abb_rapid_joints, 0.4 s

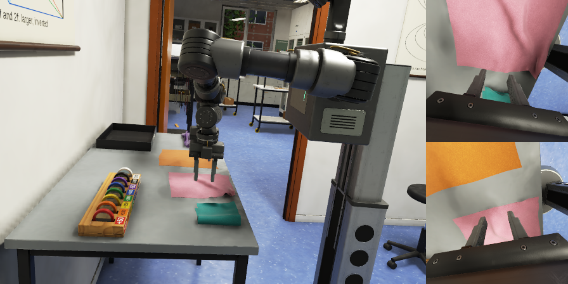R joints 98 23 -122 118 -61 -5 89, 433 -178 71, -1 0 -100, -100 -5 1, 43. L joints 96 2 -117 109 -63 -2 108, 416 43 70, -1 0 -100, -100 -5 1, 44. Torso joints 802. Base. Camera 406 1113 464, -1 -97 -25, -100 -1 9
T_ROB_R: MoveAbsJ [98.1,22.7,-121.8,117.6,-61.0,-5.4,88.6], vmax, fine, tool0;
T_ROB_R: g_MoveTo 43.1;
T_ROB_L: MoveAbsJ [96.0,2.4,-116.7,109.2,-62.9,-2.4,107.7], vmax, fine, tool0;
T_ROB_L: g_MoveTo 43.9;
Set_torso [801.7];
Set_base [0.0,0.0,0.0];

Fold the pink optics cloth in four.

T_ROB_R: MoveAbsJ [97.6,22.5,-121.9,117.3,-60.7,-6.1,87.5], vmax, fine, tool0;
T_ROB_L: MoveAbsJ [95.5,2.4,-116.8,109.6,-62.9,-3.3,108.8], vmax, fine, tool0;
T_ROB_L: g_MoveTo 43.7;
